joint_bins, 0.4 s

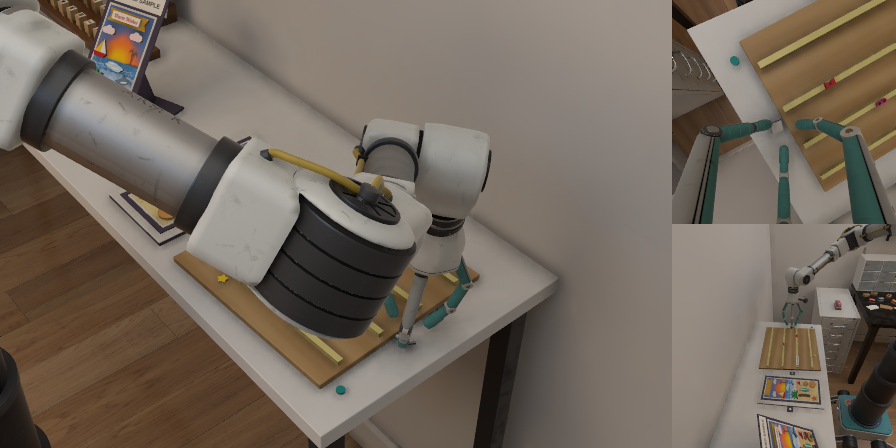R joints 52 54 -84 97 71 -62 7, 509 -274 27, -1 17 -99, 79 60 9, 42, tips 0 -28 200, 23 13 200, -24 14 200. Torso joints 531. Base. Camera -70 -912 925, 45 62 -65, 81 -59 0

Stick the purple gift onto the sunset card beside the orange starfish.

130 122 124 129 117 115 139 60 128 129 128 128 128 128 128 128 128 128 128 128 128
